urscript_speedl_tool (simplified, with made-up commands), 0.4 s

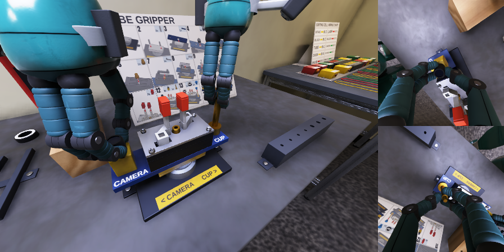R 55 99 213, 2 100 -5, -41 -4 -91, 0, tips 0 -6 145, 12 10 147, -12 5 146. L -99 123 125, 0 100 -7, 6 7 100, 10, tips 0 14 145, 12 -13 146, -12 -13 145. Base. Head 0 38. Camera 237, 0 61 79, 100 0 0

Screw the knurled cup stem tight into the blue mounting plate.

right: speedl(in_tool([0.015, 0.006, 0.000, -0.08, -0.09, 2.09]), a=5)
right: rq_move(254)
right: set_thumb([0.000, 0.006, -0.003])
right: set_index([0.000, -0.005, -0.002])
right: set_middle([0.000, -0.002, -0.002])
left: speedl(in_tool([0.000, 0.000, 0.000, 0.00, 0.00, 0.00]), a=5)
left: rq_move(255)
left: set_thumb([0.000, 0.000, 0.000])
left: set_index([0.000, 0.000, 0.000])
left: set_middle([0.000, 0.000, 0.000])
set_base([0.000, 0.000, 0.000])
set_head([0.00, 0.00])
